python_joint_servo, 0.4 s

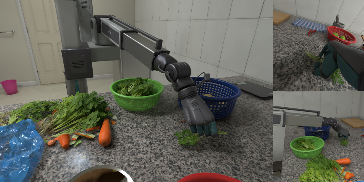R joints 79 78 253 -2 -34 36, 232 -847 43, 36 -15 -92, -30 -95 4, 5, tips 18 28 104, 18 63 105, 7 33 76, -8 29 69, -17 31 61. Torso joints 666. Camera -130 -1164 375, 30 87 -39, 95 -33 0
arm.servo_j([1.386, 1.368, 0.253, -0.037, -0.593, 0.636])
arm.gripper.move(0.005)
arm.move_thumb(0.018, 0.028, 0.104)
arm.move_index(0.018, 0.063, 0.105)
arm.move_middle(0.007, 0.033, 0.076)
arm.move_ring(-0.008, 0.029, 0.069)
arm.move_little(-0.017, 0.031, 0.061)
torso.move(0.666)

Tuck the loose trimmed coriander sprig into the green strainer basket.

arm.servo_j([1.384, 1.476, 0.192, -0.162, -0.772, 0.820])
arm.gripper.move(0.000)
arm.move_thumb(0.018, 0.030, 0.103)
arm.move_index(0.019, 0.060, 0.103)
arm.move_middle(0.007, 0.033, 0.078)
arm.move_ring(-0.008, 0.030, 0.068)
arm.move_little(-0.016, 0.031, 0.063)
